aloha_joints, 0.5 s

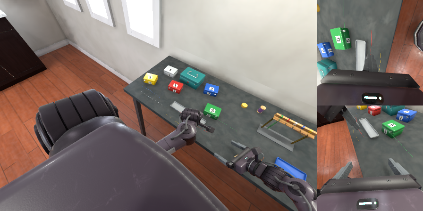R joints 38 32 -65 76 -40 10 -153, 500 14 904, 13 81 -57, 99 -15 0, 110. L joints -10 -4 -11 110 39 -70 67, 479 203 925, 45 5 -89, -88 -14 -45, 0. Torso joints 871. Camera 103 56 1573, 38 46 -80, 77 -64 0
[-0.174, -0.067, -0.189, 1.915, 0.683, -1.222, 1.176, 0.00, 0.666, 0.560, -1.142, 1.322, -0.695, 0.179, -2.662, 1.00, 0.871]

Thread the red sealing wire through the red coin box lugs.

[-0.267, -0.126, -0.198, 1.957, 0.609, -1.043, 1.191, 0.01, 0.666, 0.560, -1.142, 1.321, -0.695, 0.179, -2.662, 1.00, 0.871]
